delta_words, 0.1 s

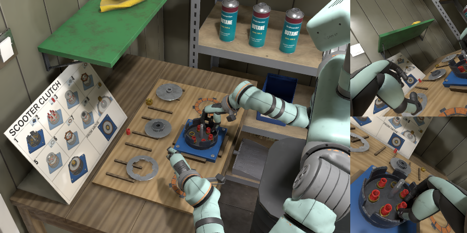R 113 983 1001, -14 98 -13, -81 -4 59, 11, tips 13 23 104, 13 55 105, 6 37 58. L 0 928 794, -15 76 63, 55 60 -59, 19, tips 14 -18 90, 14 -62 91, 5 -37 63. Base. Camera 1043, 0 68 73, 100 0 0

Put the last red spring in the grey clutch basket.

R left 1 up 22 open 1t500500500i500500500m500500504 L right 0 open 1t500501500i500500500m499500500 B500500500
